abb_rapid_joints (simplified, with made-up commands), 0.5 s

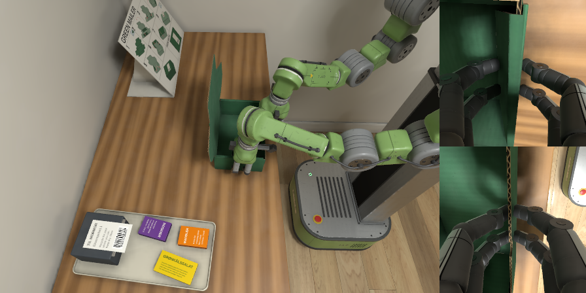R joints -31 -12 78 51 121 140 -23, 484 20 61, 16 0 -99, -99 2 -16, 0, tips 19 -6 146, 18 7 146, -18 6 146, -18 -7 146. L joints -3 2 60 53 133 139 40, 571 151 36, 11 -11 -99, 3 99 -10, 22, tips 19 16 145, 18 -22 144, -18 -21 145, -18 15 145. Torso joints 618. Base. Camera 625 634 867, 1 -55 -83, -100 -2 0
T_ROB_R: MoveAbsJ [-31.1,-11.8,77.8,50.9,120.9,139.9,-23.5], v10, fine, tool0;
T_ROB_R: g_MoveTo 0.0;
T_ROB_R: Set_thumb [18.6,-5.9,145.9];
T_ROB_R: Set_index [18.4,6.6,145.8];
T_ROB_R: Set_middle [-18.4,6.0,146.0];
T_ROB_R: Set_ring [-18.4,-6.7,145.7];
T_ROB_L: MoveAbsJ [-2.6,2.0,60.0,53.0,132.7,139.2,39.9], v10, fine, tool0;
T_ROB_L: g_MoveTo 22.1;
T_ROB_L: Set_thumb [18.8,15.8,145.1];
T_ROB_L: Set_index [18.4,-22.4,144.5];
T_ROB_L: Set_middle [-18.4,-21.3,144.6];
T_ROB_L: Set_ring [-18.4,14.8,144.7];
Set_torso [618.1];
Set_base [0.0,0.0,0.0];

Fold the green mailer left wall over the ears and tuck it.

T_ROB_R: MoveAbsJ [-31.0,-11.9,77.7,51.1,121.1,139.8,-23.5], v10, fine, tool0;
T_ROB_R: Set_thumb [18.5,16.9,132.1];
T_ROB_R: Set_index [18.4,-25.4,124.7];
T_ROB_R: Set_middle [-18.4,-25.8,125.1];
T_ROB_R: Set_ring [-18.4,24.9,125.0];
T_ROB_L: MoveAbsJ [-6.2,2.4,60.8,51.0,124.5,138.6,41.2], v30, fine, tool0;
T_ROB_L: g_MoveTo 5.7;
T_ROB_L: Set_thumb [18.8,4.5,141.2];
T_ROB_L: Set_index [18.4,-8.6,141.0];
T_ROB_L: Set_middle [-18.4,-3.8,139.0];
T_ROB_L: Set_ring [-18.4,-1.5,138.5];
Set_base [0.1,0.0,0.0];
